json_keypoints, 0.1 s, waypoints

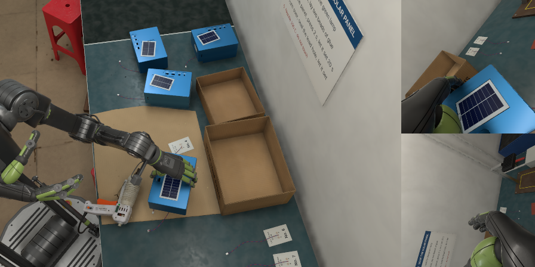R 366 117 1408, 19 98 10, 90 -13 -41, 96, tips 15 -12 123, 21 106 124, 4 106 126, -13 107 122, -28 102 103. L 449 378 881, 0 2 -100, -93 -37 0, 96, tips 15 24 116, 21 -119 116, 4 -118 118, -12 -118 115, -28 -110 98. Camera 756 -16 2083, -24 44 -87, 84 54 4
{"right": {"points": [343.7, -0.2, 1395.5, 313.9, 124.7, 1431.4, 418.6, 109.5, 1383.7], "thumb": [14.9, -12.2, 122.5], "index": [21.1, 105.5, 123.9], "middle": [3.9, 105.7, 125.7], "ring": [-12.6, 107.0, 121.5], "little": [-27.6, 102.3, 103.4]}, "left": {"points": [449.1, 375.9, 1001.4, 395.0, 356.1, 881.3, 502.6, 399.6, 881.6], "thumb": [14.7, 24.0, 116.4], "index": [20.9, -118.9, 116.1], "middle": [4.2, -118.3, 118.0], "ring": [-12.4, -118.3, 115.1], "little": [-28.0, -110.2, 97.8]}}

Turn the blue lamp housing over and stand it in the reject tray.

{"right": {"points": [344.0, -0.1, 1395.6, 313.7, 124.7, 1431.2, 418.6, 109.7, 1383.9], "thumb": [15.0, -12.1, 122.6], "index": [21.1, 105.6, 123.9], "middle": [4.0, 105.9, 125.7], "ring": [-12.6, 106.6, 121.7], "little": [-28.0, 104.2, 102.1]}, "left": {"points": [430.4, 423.7, 1051.4, 377.5, 400.4, 931.3, 482.2, 450.3, 931.6], "thumb": [12.8, 8.2, 121.9], "index": [20.2, -103.1, 122.0], "middle": [4.3, -108.9, 120.6], "ring": [-12.3, -111.8, 117.6], "little": [-28.1, -110.2, 97.8]}}
